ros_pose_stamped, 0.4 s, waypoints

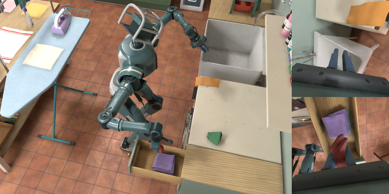R 284 -556 935, 4 -1 -100, 0 -100 1, 23. L 475 252 1030, 70 -3 -72, -72 2 -70, 14. Base. Camera 399 -1351 2458, -14 60 -79, 97 23 0
right_pose: {position: {x: 0.2839, y: -0.5557, z: 0.9353}, orientation: {x: 1.000, y: 0.000, z: 0.022, w: 0.004}}
right_gripper: {position: 0.0230}
left_pose: {position: {x: 0.4748, y: 0.2516, z: 1.0298}, orientation: {x: -0.643, y: 0.667, z: -0.274, w: 0.258}}
left_gripper: {position: 0.0136}
base: {forward: 0.0000, left: 0.0000, turn_left: 0.000}

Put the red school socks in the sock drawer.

right_pose: {position: {x: 0.2192, y: -0.5850, z: 0.8468}, orientation: {x: 1.000, y: 0.004, z: -0.013, w: 0.004}}
right_gripper: {position: 0.0215}
left_pose: {position: {x: 0.4748, y: 0.2516, z: 1.0294}, orientation: {x: -0.643, y: 0.667, z: -0.274, w: 0.258}}
base: {forward: 0.0001, left: 0.0000, turn_left: 0.000}
